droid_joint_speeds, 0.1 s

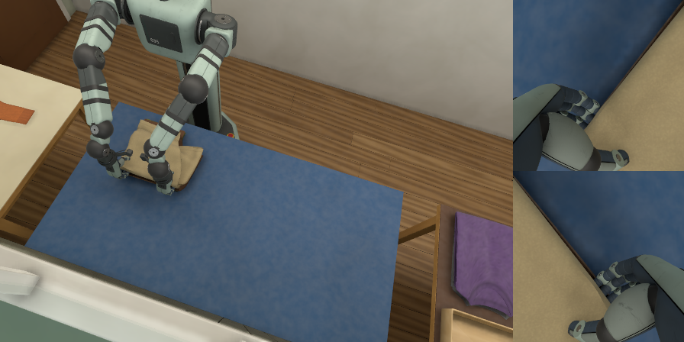R joints 98 -13 25 46 32 -49 -10, 546 -26 60, -64 0 -77, 77 5 -64, 42, tips 13 12 105, 18 67 105, 3 66 105, -11 67 102. L joints 101 6 31 58 40 -40 -29, 546 157 60, -64 1 -77, -77 6 64, 43, tips 13 -12 104, 18 -67 105, 4 -67 105, -11 -67 103. Torso joints 771. Base. Camera 913 546 1175, -42 -6 -91, -30 95 7

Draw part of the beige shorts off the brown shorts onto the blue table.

[-0.32, -0.20, -0.36, -0.81, -0.13, -0.51, -0.03, 0.48, 0.000, 0.000, 0.000, 0.000, 0.000, 0.000, 0.000, 0.000, 0.000, 0.000, 0.000, 0.000, -0.17, -0.22, -0.18, -0.59, -0.04, -0.39, -0.08, 0.47, 0.000, 0.000, 0.000, 0.000, 0.000, 0.000, 0.000, 0.000, 0.000, 0.000, 0.000, 0.000, -0.001, 0.000, 0.000, 0.00]
